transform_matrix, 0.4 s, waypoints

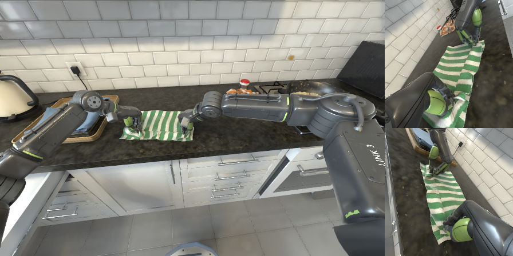R 544 -18 937, 5 3 -100, 77 64 5, 0, tips 17 43 123, 21 52 126, 4 52 126, -12 47 122, -27 49 109. L 582 198 938, 3 -2 -100, -67 74 -4, 0, tips 17 -39 124, 21 -52 126, 6 -49 125, -13 -47 122, -28 -49 110. Base. Head -5 42. Camera 107 -7 1357, 74 -7 -67, -9 -100 0
right matrix: -0.641 0.766 0.045 0.544 0.768 0.640 0.031 -0.018 -0.005 0.055 -0.998 0.937; gripper: 0.000; thumb: 0.017 0.043 0.123; index: 0.021 0.052 0.126; middle: 0.004 0.052 0.126; ring: -0.012 0.047 0.122; little: -0.027 0.049 0.109
left matrix: -0.741 -0.671 0.033 0.582 -0.672 0.740 -0.025 0.198 -0.008 -0.040 -0.999 0.938; gripper: 0.000; thumb: 0.017 -0.039 0.124; index: 0.021 -0.052 0.126; middle: 0.006 -0.049 0.125; ring: -0.013 -0.047 0.122; little: -0.028 -0.049 0.110
base: 0.000 0.000 0.000
head: -0.088 0.734

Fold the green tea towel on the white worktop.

right matrix: -0.640 0.767 0.050 0.541 0.768 0.639 0.034 -0.020 -0.007 0.060 -0.998 0.937; gripper: 0.023; thumb: 0.015 0.025 0.124; index: 0.021 0.068 0.126; middle: 0.004 0.071 0.126; ring: -0.013 0.066 0.122; little: -0.029 0.070 0.110
left matrix: -0.740 -0.671 0.038 0.580 -0.672 0.739 -0.036 0.202 -0.004 -0.052 -0.999 0.938; gripper: 0.030; thumb: 0.015 -0.020 0.124; index: 0.021 -0.073 0.126; middle: 0.004 -0.075 0.126; ring: -0.013 -0.071 0.123; little: -0.029 -0.073 0.110
head: -0.091 0.735
